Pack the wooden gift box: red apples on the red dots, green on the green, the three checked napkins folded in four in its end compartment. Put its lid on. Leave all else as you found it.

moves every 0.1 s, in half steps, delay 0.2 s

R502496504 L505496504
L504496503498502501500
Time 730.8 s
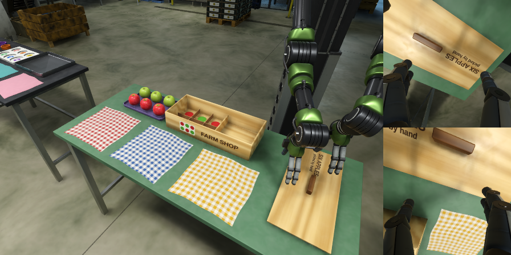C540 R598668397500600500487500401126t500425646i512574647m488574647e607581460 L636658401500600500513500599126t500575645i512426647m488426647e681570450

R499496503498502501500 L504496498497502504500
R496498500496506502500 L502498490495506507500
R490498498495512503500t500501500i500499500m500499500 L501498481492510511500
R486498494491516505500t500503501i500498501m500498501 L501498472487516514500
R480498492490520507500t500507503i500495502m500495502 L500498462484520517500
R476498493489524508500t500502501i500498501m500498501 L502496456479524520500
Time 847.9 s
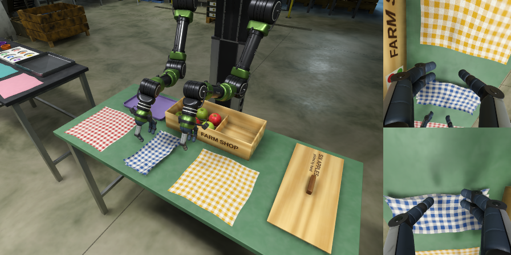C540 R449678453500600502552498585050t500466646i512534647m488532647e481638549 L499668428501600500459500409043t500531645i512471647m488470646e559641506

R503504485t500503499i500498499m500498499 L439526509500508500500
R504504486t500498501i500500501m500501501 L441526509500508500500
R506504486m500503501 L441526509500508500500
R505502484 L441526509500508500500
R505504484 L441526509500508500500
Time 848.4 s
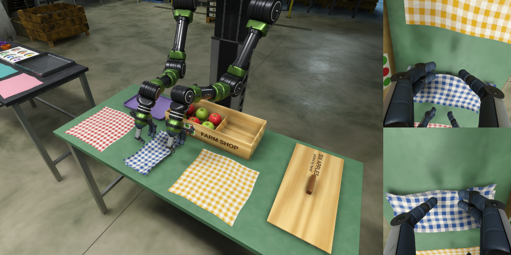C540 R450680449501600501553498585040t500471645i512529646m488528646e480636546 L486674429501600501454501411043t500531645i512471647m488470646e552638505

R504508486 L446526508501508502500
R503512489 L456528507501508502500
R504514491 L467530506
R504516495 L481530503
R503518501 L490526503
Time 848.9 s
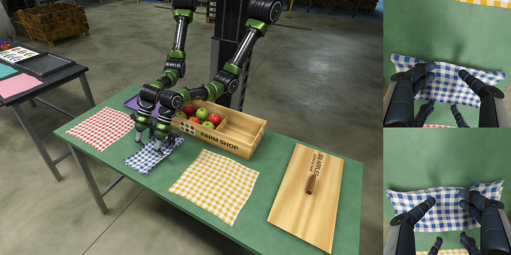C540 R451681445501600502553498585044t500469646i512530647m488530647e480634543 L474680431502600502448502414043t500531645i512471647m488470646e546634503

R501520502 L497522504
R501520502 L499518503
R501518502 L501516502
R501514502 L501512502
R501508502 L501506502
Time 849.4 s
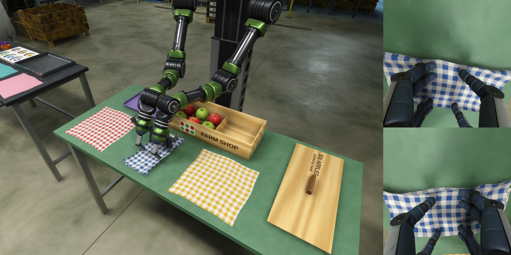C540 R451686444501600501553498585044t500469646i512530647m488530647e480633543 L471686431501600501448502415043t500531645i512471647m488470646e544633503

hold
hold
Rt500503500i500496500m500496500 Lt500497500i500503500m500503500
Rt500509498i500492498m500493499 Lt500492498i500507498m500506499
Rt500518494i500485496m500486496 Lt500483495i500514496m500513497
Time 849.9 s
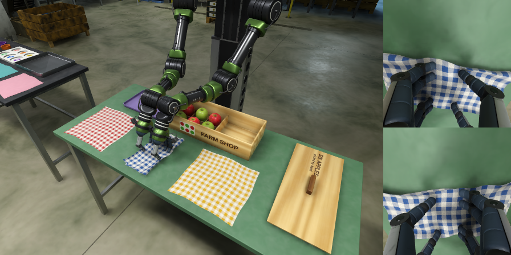C540 R451687444501600501553499585044t500469645i512530647m488530647e480633543 L471687431501600501448501415043t500530645i512471647m488470646e544632503

R502506504t500523492i500482495m500483495 Lt500478492i500518495m500518495
Rt500513496i500489497m500489497 Lt500486496i500512497m500512497
Rt500503500i500495500m500495500 Lt500495500i500506500m500506500
Rt500497504i500500502m500500502 Lt500502504i500500502m500500502
Rt500496503i500502502m500502502 Lt500504503
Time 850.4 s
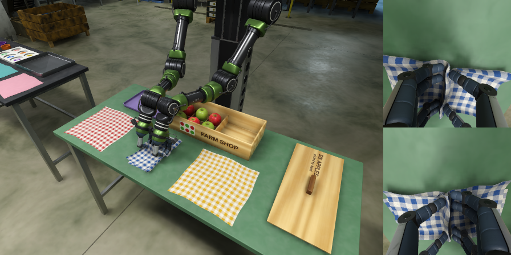C540 R451688444501600501553498585005t500491639i512513642m488514643e481633543 L471688431501600501448502415006t500510639i512487642m488487642e544633503

Rt500496503i500502502m500502502 Lt500505503i500497502m500497502
Rt500499501i500501501m500500501 Lt500507504i500495503m500495503
Rt500504499i500497500m500497500 Lt500502502i500498502m500498502
Rt500505498m500496499 Lt500497500i500502500m500502500
Rt500504499
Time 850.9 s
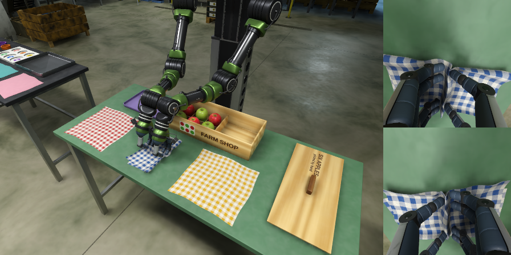C540 R451687444501600501553498585009t500487643i512513644m488514644e480633543 L471688431501600501448502415010t500513643i512487644m488487644e544633503

Rt500504500i500497500m500497500 Lt500496499i500504499m500504499
Rt500509497i500492498m500492498 Lt500492497i500507498m500507498
Rt500513494i500489496m500489496 Lt500489495i500510497m500509497
Rt500514493i500487495m500487495 Lt500484492i500514495m500513495
Rt500515493 Lt500484492i500514495m500513495
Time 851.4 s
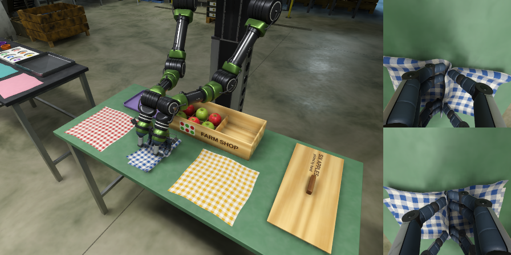C540 R451688444501600501553498585001t500492642i512510644m488510644e481633543 L471688431501600501448502415005t500511643i512489645m488488645e544633503

Li500513494
Rt500515492i500487495m500487494 Li500513494m500513494
Lt500485492
Rm500486494
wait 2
R501496502e499492498 L503496501e498490496
R501484502e499480498 L503486501e498480496
R501470502t500516492e499466498 L503472501e498466496
R501454502e499454498 L504456503t500485492i500513494m500513494e498454496
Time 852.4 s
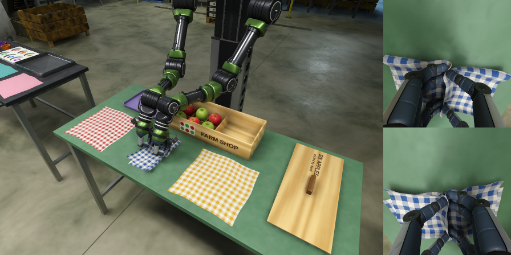C540 R451687444501600501553498585000t500493642i512508644m488509644e481633543 L471687431501600501448502415000t500506642i512492645m488492644e544632503

R500442504i500487494e498448496 L502442504e498446496
R500434504i500486494e498444496 L502434504e496444497
R499438503e498444496 L501438502e495444496
R500444500e497444495 L503442501e495444496
R500448500e498444496 L502446499e497444495
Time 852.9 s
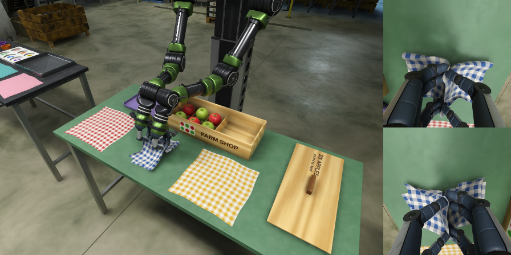C540 R451676445501600501553498585000t500493642i512508645m488509645e481624543 L471676431501600501448502415000t500506641i512493644m488492644e544624503

R501446502m500485494e498446496 L503446501e497444495
R501446502e498446496 L501446502e495444496
R502448504e498446496 L502450504e496446497
R502450504t500517491e498446496 L501450502e496444497
R501446502e498446496 L503446501e497444495
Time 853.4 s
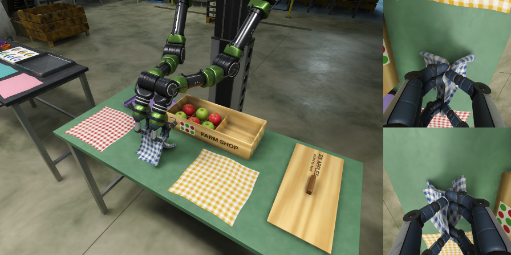C540 R451665444501600501553498585000t500493642i512508645m488508645e481613543 L471665431501600502448502415000t500506641i512493644m488492644e544612503

R501446502m500485493e498446496 L503446501e497444495
R501446502e498446496 L503446501e497444495
R499448503e498446496 L501448502e496444497
R499448503e498446496 L501448502e496444497
R499448503e498446496 L501448502e496446497
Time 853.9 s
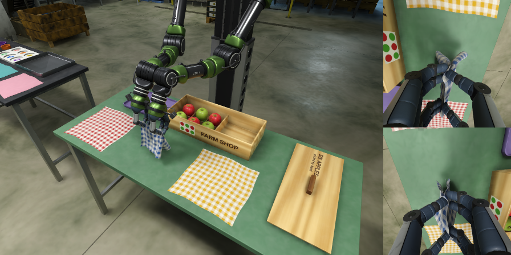C540 R451654444501600501553498585000t500493642i512508645m488508645e481602543 L471655431501600501448502415000t500506641i512493644m488492644e544601503

R501454502e498446496 L504454503e498446496
R501462502e498448496 L504462503e498446496
R502476504e498462496 L504476503e498462496
hold
R502498504500502500500 L501496502
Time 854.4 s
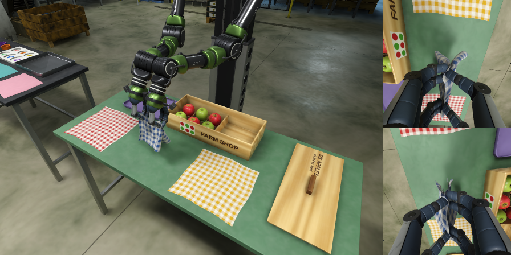C540 R451643444501600501553498585000t500493642i512508645m488508645e481590543 L471644431501600501448502415000t500506641i512493644m488492644e545590503

hold
hold
R499496503
hold
hold
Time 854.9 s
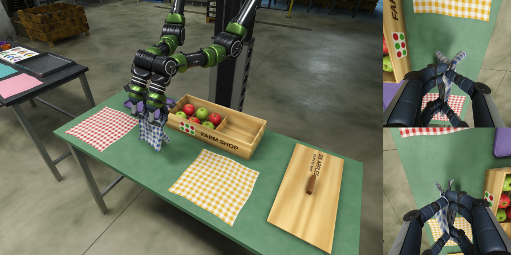C540 R451643444501600501554498584000t500493642i512508645m488508645e481588543 L471643431501600501448502415000t500506641i512493644m488492644e544588503

hold
hold
hold
hold
hold
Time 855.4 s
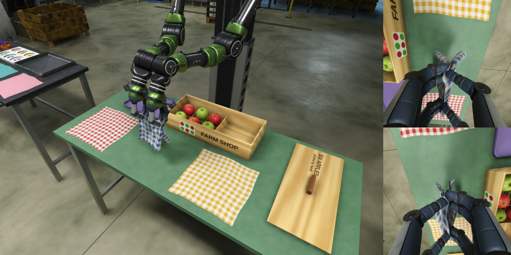C540 R451643444501600501554498584000t500493642i512508645m488508645e481588543 L471643431501600501448502415000t500506641i512493644m488492644e544588503

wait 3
B500501500
B500507500
B499518500
B498529500
B498538500
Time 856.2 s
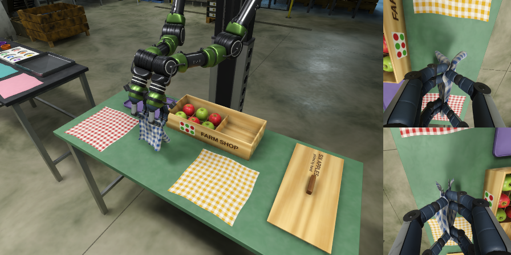C540 R451643444501600501554498584000t500493642i512508645m488508645e482588543 L471643431501600501448502415000t500506641i512493644m488492644e545588502

B497547501
B497554501
B497558501
B497560501
B496561501
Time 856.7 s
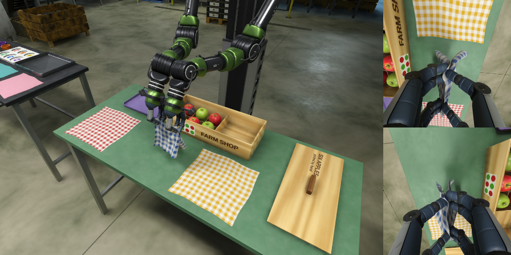C540 R469643435501600501554498584000t500493642i512508645m488508645e502588532 L489643422501600501448502415000t500506641i512493644m488492644e566588492

B496560500
B497556500
B497551501
B497544501
B498536500
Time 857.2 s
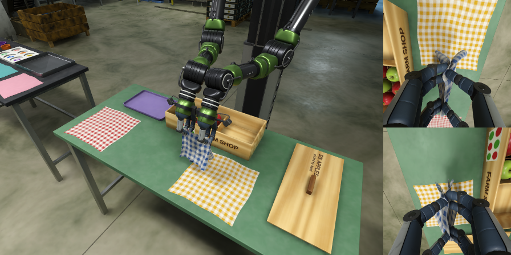C540 R501643417501600501553498584000t500493642i512508645m488508645e531588516 L521643404501600502448502415000t500506641i512493644m488492644e594588476

B499526500
B499515500
hold
hold
hold
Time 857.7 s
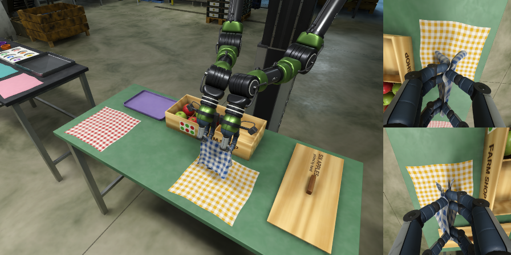C540 R518643409501600501553498585000t500493642i512508645m488508645e546588508 L538643395501600502448502415000t500506641i512493644m488492644e610587468

hold
hold
hold
hold
hold
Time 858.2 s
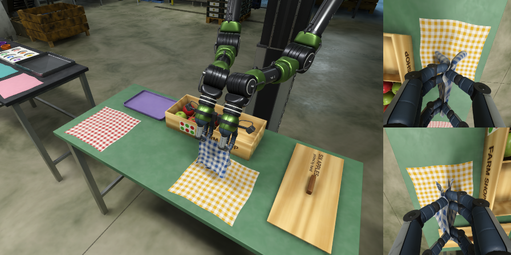C540 R516643409501600501553498585000t500493642i512508645m488508645e546588508 L536643396501600501448502415000t500506641i512493644m488492644e610588468

hold
hold
hold
hold
hold
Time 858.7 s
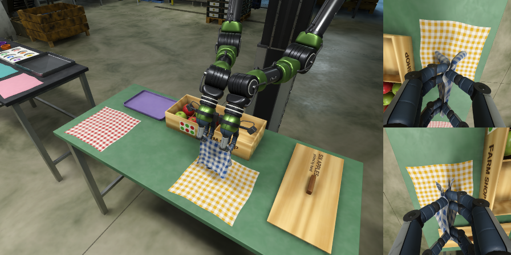C540 R517643409501600501553498585000t500493642i512508645m488508645e546588508 L537643396501600501448502415000t500506641i512493644m488492644e610588468

R506500508 L506500508
R511502517 L511502517
R520506533 L520506533
R527508547 L528508549
R535512563 L537512562
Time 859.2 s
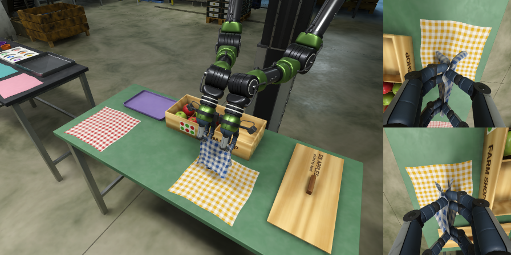C540 R518643410501600501553498585000t500493642i512508645m488508645e547589509 L537644397501600502448502415000t500506641i512493644m488492644e611589469

R542514571500498500500 L544514570
R545516576 L546516575
R545518576 L547516577
R544520574 L546518575
R543520572 L546518573
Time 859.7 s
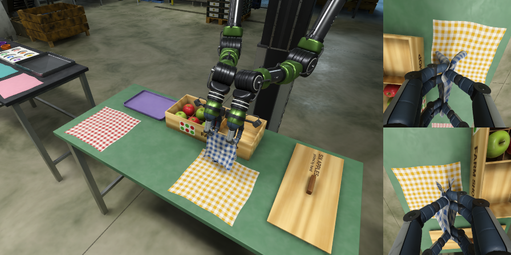C540 R525646423501600501553499585000t500493642i512508645m488508645e551598522 L545646410501600501448501415000t500506641i512493644m488492644e620597479

R542522571 L544520570
R540522567 L543522568
R536524564 L540524563
R536524560 L537526562
R534526559 L535526558
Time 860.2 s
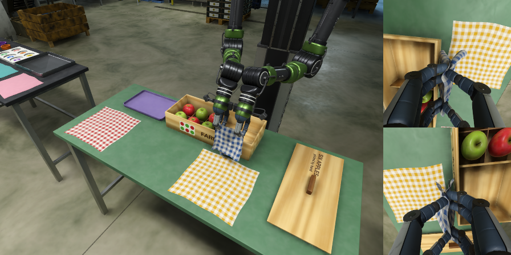C540 R535651438501600501553499585000t500493642i512508645m488508645e556604538 L555651425501600501448501415000t500506641i512493644m488492644e632604491

R532528556 L533526555
R530528552 L532528551
R530530548 L531530549
R526530545500498500500 L528532544
R524532541 L526532541
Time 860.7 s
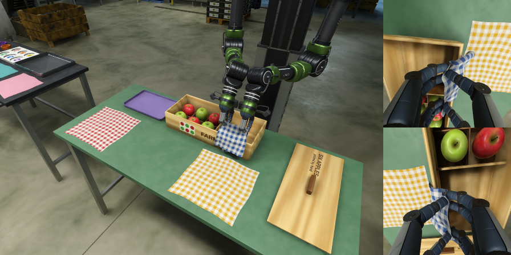C540 R542657450501600501553499585000t500493642i512508645m488508645e558607551 L562657438501600501448502415000t500506641i512493644m488492644e643607500

R521534536 L523532535
R518534529 L520532530
R515530524 L515528524
R509522518 L511522517
L506514511
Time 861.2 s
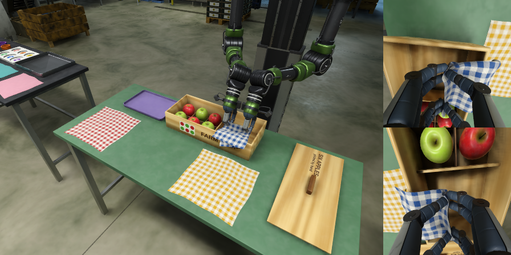C540 R547664459501600501552499585000t500493642i512508645m488508645e559608560 L568664446501600501448502415000t500506641i512493644m488492644e650608505

hold
hold
R501500502
hold
hold
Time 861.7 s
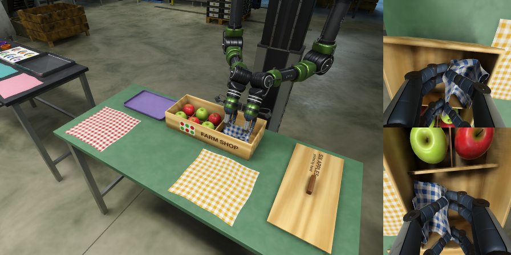C540 R548667461501600501552499586000t500493642i512508645m488508645e560608562 L569667449501600501448502415000t500506641i512493644m488492644e652608506

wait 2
R503504505 L505504504
R506510511 L507510510
R509520518 L511520517
R512526523 L514526522
R514532527 L516532526
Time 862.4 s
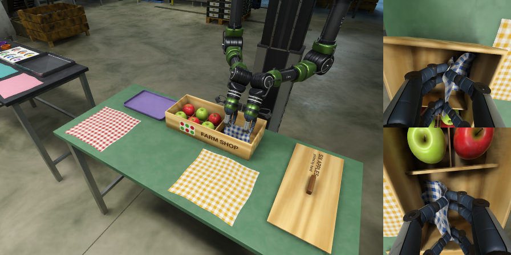C540 R549668462501600501552499585000t500493642i512508645m488508645e560608562 L569668449501600501448502415000t500506641i512493644m488492644e653608506

R514532527 L516532526
R513532525 L515532524
R512530523 L514530522
R512530523 L514530522
R511528521 L513528520
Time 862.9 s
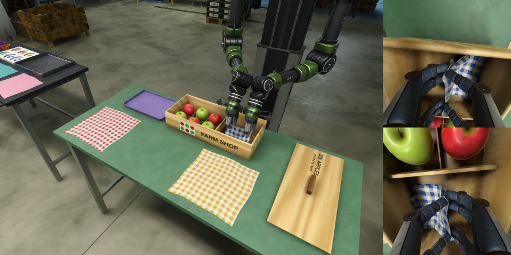C540 R552675466501600501552499586000t500493642i512508645m488508645e560608566 L572675454501600501448502415000t500506641i512493644m488492644e656608508

R510526519 L511526517
R508524516 L510524515
R507522514 L509522513
R507518512 L508518511
L506510508
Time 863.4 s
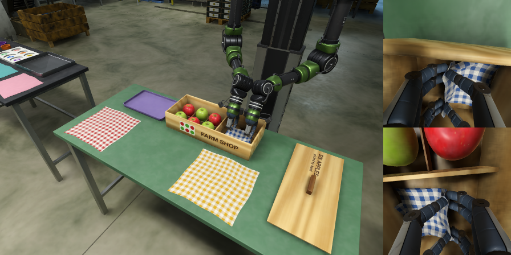C540 R554681470501600501552499586000t500493642i512508645m488508645e559608569 L574680458501600501448502415000t500506641i512493644m488492644e659608509

hold
hold
hold
R503502505 L503500505
R505502509 L506502508
R507502512 L508500511
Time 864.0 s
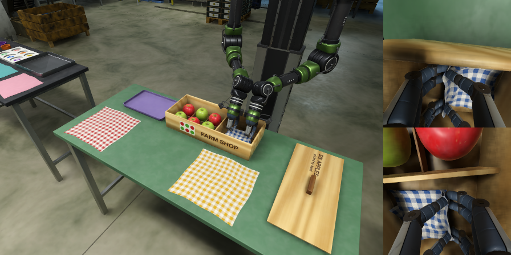C540 R555683471501600501552499586000t500493642i512508645m488508645e559608570 L575683459501600501448502415000t500506641i512493644m488492644e659608509

R506500511 L507500510
R505498509t500510495i500492496m500491496 Lt500492497i500507497m500507497
Rt500496500i500504500m500503499 Lt500505501i500496500m500497500
Rt500487503i500511502m500511501 L502498504t500514504i500488502m500489502
Rt500485503i500513502m500512502 Lt500516504i500487502m500488502
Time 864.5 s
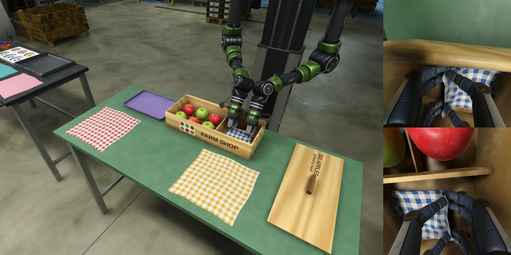C540 R556683473501600501552499586000t500493642i512508645m488509645e559608571 L576683460501600501448502415000t500506642i512492645m488492644e661608510

hold
Rt500496501i500504501m500504501 Lt500505501i500496501m500496501
Ri500501500
hold
R501498502505500497500 L501498502505500497500
R502498504511500494500 L502498504511500494500
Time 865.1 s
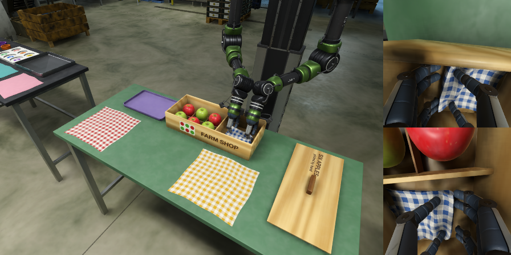C540 R556683473501600501552499585024t500479645i512520647m488520647e559608572 L576683461501600501448502415024t500521645i512480647m488480647e661608510

R503494505518500491500 L503494505518500491500
R506492508520500487500 L504492507521500489500
R507488510524500485500 L505488509522500486500
R507486510524500485500 L507486510524500485500
R505482509521500489500 L506482511520500487500
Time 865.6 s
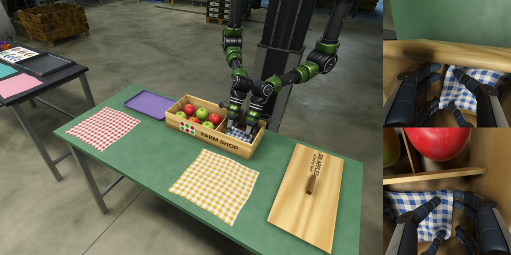C540 R556682474507599511551486585024t500479645i512520646m488520647e559608568 L577682462507599512449514415025t500521645i512480647m488480647e658608509

R505476509518500491500 L506476508517500489500
R504466507 L504466507
R502456504502500499500 L502458504502500499500
R500446500491500505500 L500446500493500504500
R497436495485500510500 L497436495487500509500
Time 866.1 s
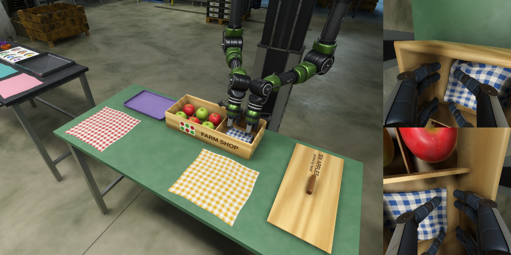C540 R557677476515596524550472582024t500479645i512520646m488520647e560608563 L578677463515596524450528418025t500521645i512480647m488480647e653608506

R494426489481500512500 L494424489480500513500
R491418482478500514500 L490418485478500514500
R487420480478500514500 L487420480477500512500
R486426478480500513500 L485426476479500511500
R487442480482500509500 L489442479482500509500
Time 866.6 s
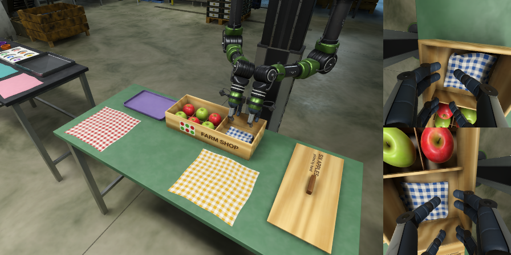C540 R556662473507599512552486585024t500479645i512520646m488520647e560608567 L576662461507599512449514415025t500521645i512480647m488480647e657608509

R490458485488500507500 L492460484488500507500
R495478491493500504500 L495478491493500504500
hold
hold
R501498502 L501498502
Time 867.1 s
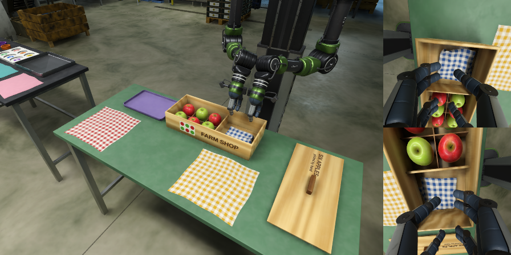C540 R553652469501600502552498585024t500479645i512520646m488520647e559608569 L574652457501600502448502415025t500521645i512480647m488480647e658608509

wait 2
R496498497 L500498496
R493496490t500499500 L497496486
R483494480 L494494472
R474492468i500501500m500501500 L491492457500498500500t500501500i500499500m500499500
R462488454 L488488439
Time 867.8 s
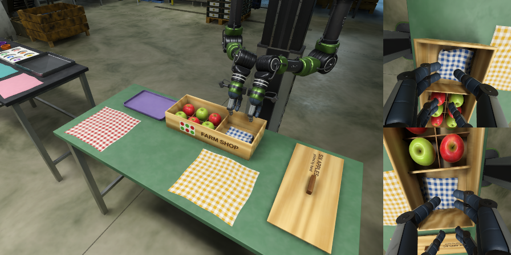C540 R552652468501600501552498585024t500479645i512520646m488520647e559608568 L573652455501600502448502415025t500521645i512480647m488480647e658608509

R453484441500502500500t500499500i500502500m500502500 L484484423498496501500t500502500i500498500m500498500
R443480431 L480480407498496501500
R436478423t500498500i500502500m500502500 L478478399498496501500t500502500i500498500m500498500
R432478418498502501500 L477478392500494500500
R431478417t500498500i500502500m500502500 L476478391t500502500i500498500m500498500
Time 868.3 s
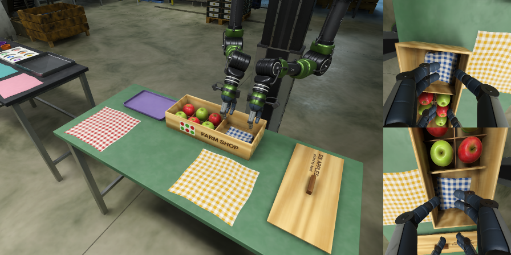C540 R542649456501600502553498585027t500477646i512522647m488522647e559608557 L570649439501600502450502413028t500523646i512478647m488478647e649608503

R431478417 L478478390498494501500t500501500
R431476417t500498500i500502500m500502500 L478476390t500502500m500498500
R431476417499502503500 L479476391498496501500t500501500i500499500
R431476417t500498500i500502500m500502500 L476476391498496501500t500502500i500498500m500498500
R431476417 L477478392498494501500t500501500
